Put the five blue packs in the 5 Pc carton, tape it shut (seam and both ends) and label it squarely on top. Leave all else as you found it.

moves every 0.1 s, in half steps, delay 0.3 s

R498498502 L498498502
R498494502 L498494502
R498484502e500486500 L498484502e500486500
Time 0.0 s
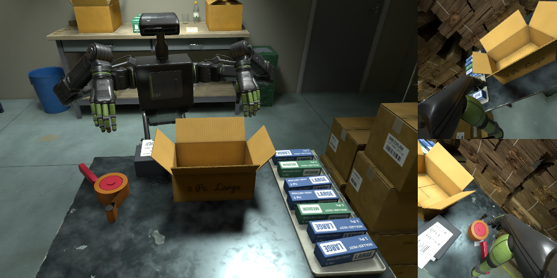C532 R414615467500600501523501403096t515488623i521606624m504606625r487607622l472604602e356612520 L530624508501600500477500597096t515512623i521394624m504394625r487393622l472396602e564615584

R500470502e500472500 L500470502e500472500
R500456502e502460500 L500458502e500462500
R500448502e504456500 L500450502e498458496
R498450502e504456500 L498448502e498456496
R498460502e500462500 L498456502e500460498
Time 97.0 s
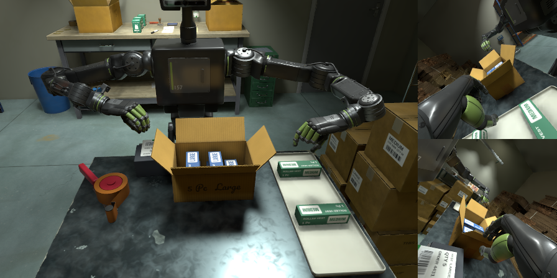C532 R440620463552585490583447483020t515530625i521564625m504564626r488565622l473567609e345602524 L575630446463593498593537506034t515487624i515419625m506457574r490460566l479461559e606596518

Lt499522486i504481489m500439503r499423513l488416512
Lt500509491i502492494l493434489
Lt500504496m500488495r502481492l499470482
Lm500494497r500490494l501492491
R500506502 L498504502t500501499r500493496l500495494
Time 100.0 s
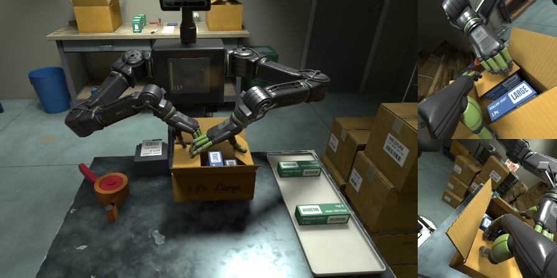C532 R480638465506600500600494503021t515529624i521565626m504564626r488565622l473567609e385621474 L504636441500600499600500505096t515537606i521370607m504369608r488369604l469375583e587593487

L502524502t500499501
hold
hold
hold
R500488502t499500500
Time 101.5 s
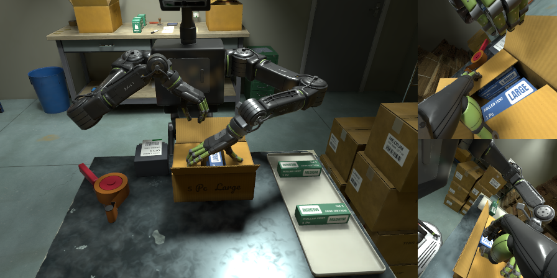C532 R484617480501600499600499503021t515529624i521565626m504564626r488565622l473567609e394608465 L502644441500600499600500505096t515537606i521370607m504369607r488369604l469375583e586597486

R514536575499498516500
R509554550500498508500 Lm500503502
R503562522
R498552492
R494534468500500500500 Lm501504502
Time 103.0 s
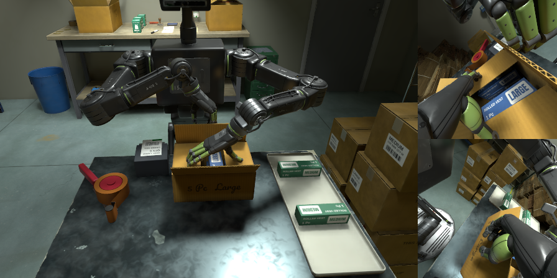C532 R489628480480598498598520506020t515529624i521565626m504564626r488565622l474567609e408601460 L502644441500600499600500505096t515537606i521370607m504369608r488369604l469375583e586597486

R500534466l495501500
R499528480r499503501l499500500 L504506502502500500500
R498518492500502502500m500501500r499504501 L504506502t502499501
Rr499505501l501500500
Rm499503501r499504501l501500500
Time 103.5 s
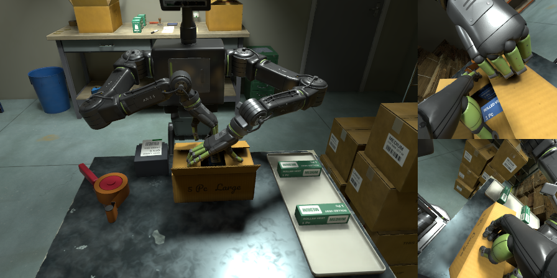C532 R490635468480598498598520506020t515529624i521565626m504563625r488562621l471567609e406606461 L502644441499600499600501505096t514536606i521370607m503370608r488369604l469375583e586597486

Ri499500500m499504502
Rr499504502 L506504502
Rm500504502 L508490500m501503501e504486502
Rm500505502 L510472497e504480502
L514442491500496500500m500500499
L517422487500492500500t499501500m500498499
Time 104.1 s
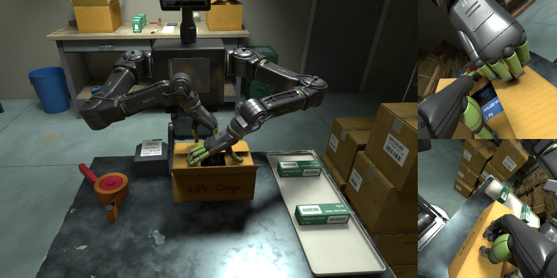C532 R490636468480598498598520506019t515529624i521564625m504563624r487564621l472567609e406606461 L502644441500600499600501505096t515536606i521370607m504371609r488369604l469375583e586598486

R498506502500500500500m499505502 L523416485500478500500t499501499m499497499
R498506502500500498500 L529420480500464500500t499497504i500508506m499504505r500506505l502505506
R496508502500500496500m499506503r500503501 L535434474502450498500t500488509i500514510m500511509r500512510l503510511
R496508502502500494500 L536448468506442496500t500488509i500513510m500512510r500512510l503510511e511456515
R496510502502500492500 L534462460510440491500t500489507i500512509m500512509r500512509l501511510
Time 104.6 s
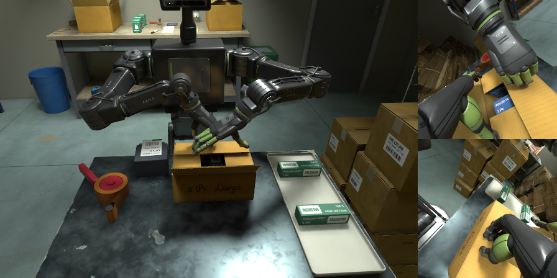C532 R490636467481598498598519506019t515529624i521564625m504563624r487565622l472567609e405606461 L507627437500600499598501518096t515536607i521370607m504371609r488369604l469375583e588590487

R496510502501500490500i501501500m500507503 L533472454511442489500i500511508m500512508r500512508l500511509
R496512502501500490500 L531478452513444487500t500496502i500512507m500513506r500513507l500511508
R496512502502500492500m500508503 L531482450513444487500t500497502i500514505m500513504r500513504l501509506
R496512502502498494500i500502501m500509503r501498499 L529486452513446487500t500496503i500513503m500512502r500513502l501510505
L528496456513452487500t500493504i500505501m500506500r500506500l500504502
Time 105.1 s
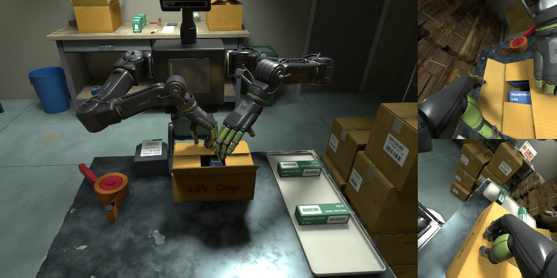C532 R490636467489599498599511506019t515529624i521563625m504562625r487567623l472567609e402609463 L518616427505600508575491565096t515522617i521389622m504388623r488387619l471391599e589580489

R498510504502500500500 L522518467511464489500t500492504i500499499m500505500r500505500l500502501
Ri500503501m500509503r500499500 L513540477510476491500t500487504i500495498m500503500l500501501
L504552496508488494500t500488502e491512488
L499548514506498496500t500491501e502510498
L496526534
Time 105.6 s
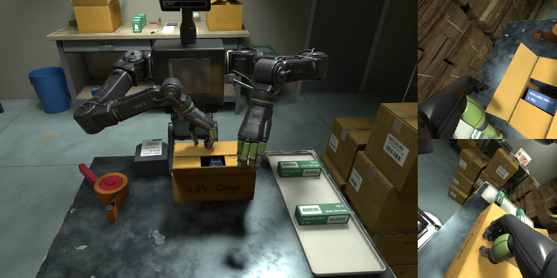C532 R490637467494600499600506506019t515529624i521563625m504563625r488566622l472567609e399612464 L525616416509597522540476589095t515514622i521405627m504402625r488402622l472400605e582574483

L495504552t500499500i500492498
Ri499504501m499509503 L494486562498502500500t500494501i500495499m500502500
Ri499504502m499509504 L492482569496506502500t500492501i500498499m500503500r500503500l500502501
L490488571494514502500
L490496573492520504500i501503501m500502500r500503500l500503501e534500538
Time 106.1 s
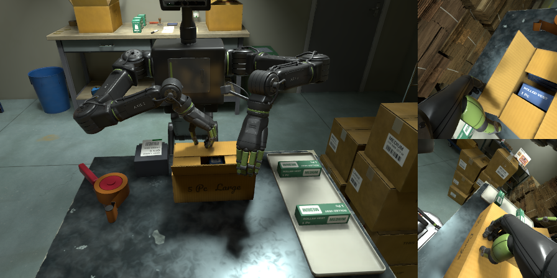C532 R490637467494600499600506506019t515529624i521563625m504564625r488565622l472567609e399612465 L525624423511596526537472589085t515503624i520401626m504404625r488403622l472402606e584576484

Ri500505501 L490508569492528504500t500507500i502505500m500498500r500498500l500499499
L494520564492534504500t500507499i502505499m500497500l500498499
Ri500506501 L495534554494534504500i503506499
L496538540496530504500
Rm500509503 L495526524498520502500t500501500
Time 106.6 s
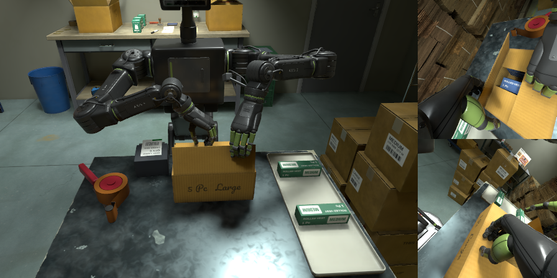C532 R490637467494600499600506506019t515529624i521563626m504564626r488565622l472567609e399611465 L523623441511598517552480583081t515499625i519400626m504406625r488405622l472405607e593577494

Ri500507501 L497512512i504506501
hold
Ri500507501 Li504507502
Li504508502
L498506504i504508502
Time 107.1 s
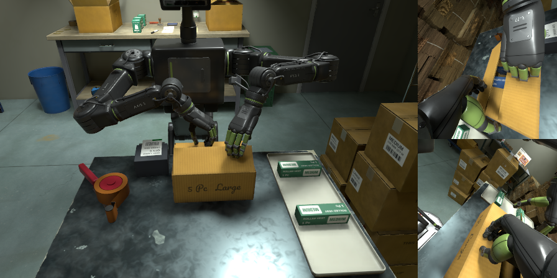C532 R490637467494600499600506506020t515529624i521563625m504565626r488565622l472567609e398611465 L522629448511599511566485574085t515503624i519401624m504404625r488403622l472403606e598581500

L498522508502508500500i504508502
R498508506m499508502 L499538512502512500500
R496496508 L499538512502510500500
R491478513 L500526508502508500500
R473454514i501500500 L500504504i502504501
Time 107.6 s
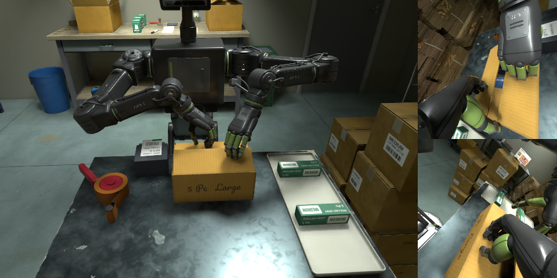C532 R490637467494600499600506506020t515529624i521564625m504565626r488565622l472567609e398611465 L522632449510599510568485571084t515503625i521404625m504404625r488403622l472403606e599582501

R455438513i500496499m500504501 L500482504
R432436504i500495499m501496499 L498458502i501502501
R415444493500502500500t500493500i500504499m501500498r500507500l500507500 L500442502
R411458479500514498500t500488500i500510500m501505498r500510500l500512500 L498432500i500501500e494468496
R412470469500528498500m500507499r500510500 L498432500i499500500
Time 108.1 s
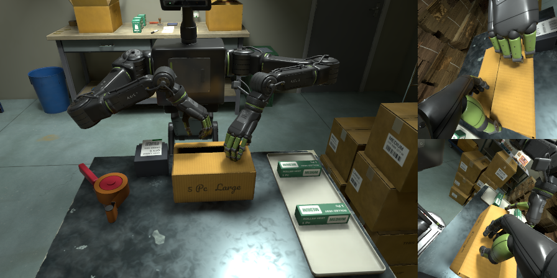C532 R483626469493600499600507506026t515529624i521567626m503572627r488565622l472567609e395607465 L522633450510599510572486568083t516503625i524407626m504403625r488403622l472403606e599584502

R417482455502546496500r500506500 L498448502
R423492442502560494500 L500464502i498497499
R424498436500568494500 L500482502i498497499
R424500438500572494500
R425504444502572492500
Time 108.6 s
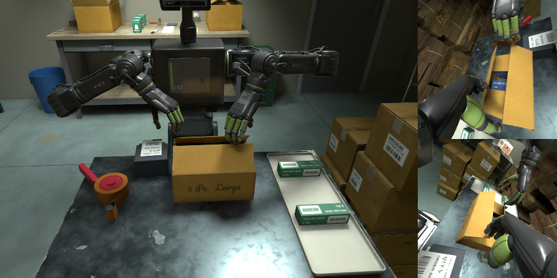C532 R460618460497600501598504480043t515518624i521576626m504576625r488576622l473578609e374602475 L522617450511599511571485568083t515503625i523407626m504403625r488403622l472403606e598577501

R421508448502572494500
R417512455502572494500
R416514459502572494500e467488548
R416518465502572494500e472488544 L500498502
R416522467502572494500
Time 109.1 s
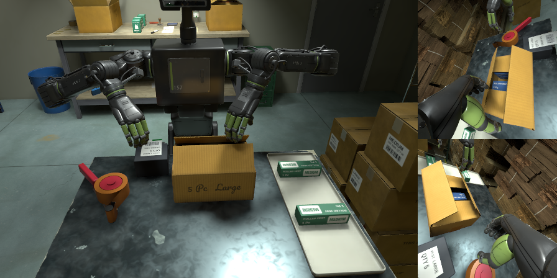C532 R439619444504600503563499423044t515517624i521576626m504577625r488576622l473579609e359601490 L522616450511599511571485568084t515503625i521404625m504403625r488403622l472403606e598577501

R416532475502570492500
R419540481499570490500
R421546486497570490500
R425548492497570490500
R436552510495566490500
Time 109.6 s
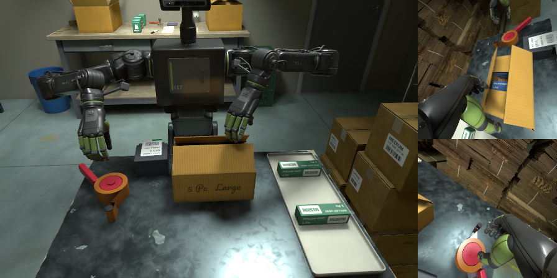C532 R416627434513599499501499400044t515517624i521576626m504577625r488576622l473579609e351599503 L522616450511599511571485568084t515503625i521404625m504403625r488403622l472403606e598577501

R450556531496558492500
R467558552496548492500
R480556563496540494500
R487542553496530496500
R492526537498520496500
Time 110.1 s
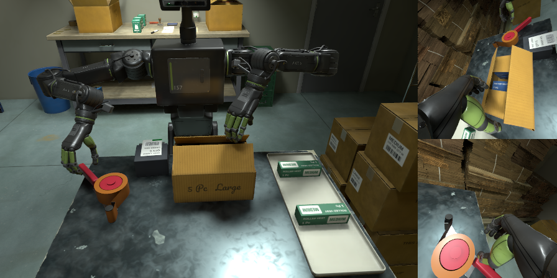C532 R399641436518597487444500417044t515517624i521576626m504577625r488576622l473579609e347600513 L522616450511599511571485568084t515503625i521404625m504403625r488403622l472403606e598577501

R497512518498510498500
R500504506500504500500
R502498502
hold
hold
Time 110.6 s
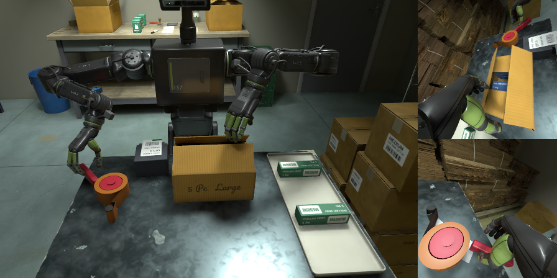C532 R396650446518596481428500431044t515517624i521576626m504577625r488576622l473579609e345598520 L522616450511599511571485568084t515503625i521404625m504403625r488403622l472403606e598577501

hold
hold
R502498502
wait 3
R504510500
R506524496
R504536496
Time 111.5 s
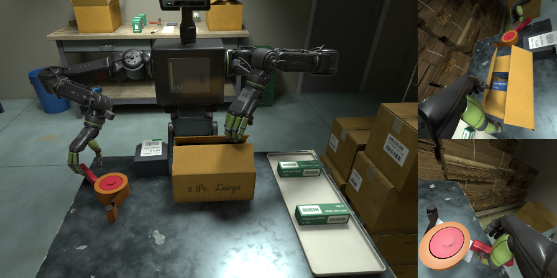C532 R396650446518597481428500431044t515517624i521576626m504577625r488576622l473579609e345599519 L522616450511599511571485568084t515503625i521404625m504403625r488403622l472403606e598577501

R502542498
R504540500
R502532502
R500520502
R500510502
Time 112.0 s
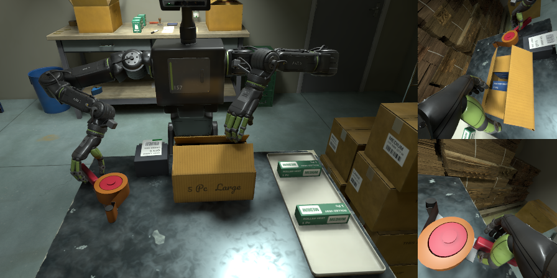C532 R397659445518597481428500431044t515517624i521576626m504577625r488576622l473579609e346602518 L522616450511599511571485568084t515503625i521404625m504403625r488403622l472403606e598577501

hold
hold
Rt500505500i500495500m500495500r500494500l500494500
hold
Rt500505500i500495500m500495500l500494500
Rt500504500i500494500m500495500r500494500l500495500
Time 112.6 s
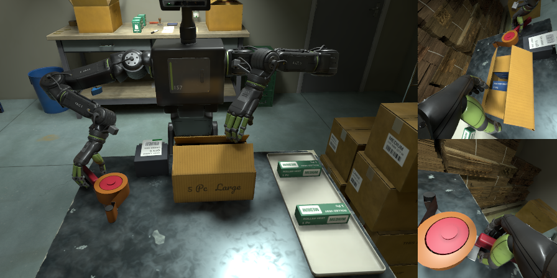C532 R397663445518597481428500431044t515517624i521576626m504577625r488576622l473579609e347604517 L522616450511599511571485568084t515503625i521404625m504403625r488403622l472403606e598577501

Rt500504500i500495500m500495500r500494500l500495500
Ri500494500m500495500r500494500l500495500
Rt500504500i500494500m500495500r500494500l500495500
Rt500504500i500494500m500495500r500494500l500495500
Rt500504500i500494500m500495500r500494500l500495500
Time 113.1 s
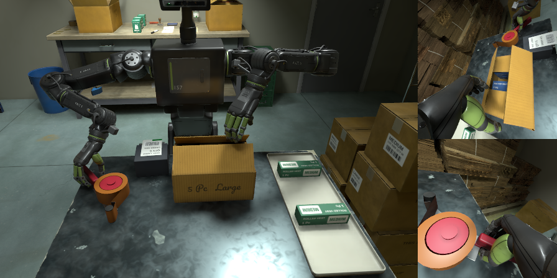C532 R397663445518597481428500431030t515524624i521568626m504569625r488567622l473570609e347604517 L522616450511599511571485568084t515503625i521404625m504403625r488403622l472403606e598577501

Rt500504500i500494500m500495500r500494499l500495500
Rt500499500i500499500m500495500r500500499l500496500
Ri500500499m500494500l500495500
Rt500508498i500494498m500499499r500498499l500494500
Rt501521494i499488496m500497497r500498499
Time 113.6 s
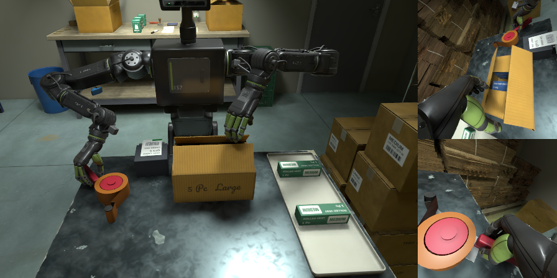C532 R397663445518597481428500431020t515527625i521561626m504562626r488560622l473562609e347604517 L522616450511599511571485568084t515503625i521404625m504403625r488403622l472403606e598577501

Rt503532489i499483494m500495496r500497499
Rt503534487i499482494m500493497r500497499
Ri499482493
Rl501497499
Rm501493497
